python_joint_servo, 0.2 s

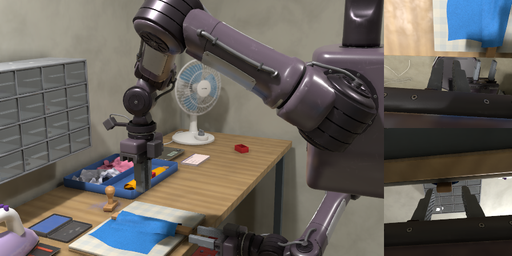R joints 0 17 -77 86 79 0 20, 425 -49 846, 100 -3 0, 3 100 0, 44. L joints 123 16 -127 94 -61 29 -20, 509 83 1020, 0 0 -100, -10 -100 0, 14. Torso joints 757. Base. Camera 3 944 1405, 39 -89 -24, -92 -40 -1
right.servo_j([0.003, 0.288, -1.342, 1.497, 1.374, 0.003, 0.357])
right.gripper.move(0.044)
left.servo_j([2.142, 0.281, -2.215, 1.642, -1.064, 0.507, -0.355])
left.gripper.move(0.014)
torso.move(0.757)
base.move(0.000, 0.000, 0.000)

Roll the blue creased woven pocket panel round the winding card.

right.servo_j([-0.019, 0.288, -1.296, 1.506, 1.335, 0.023, 0.348])
right.gripper.move(0.041)
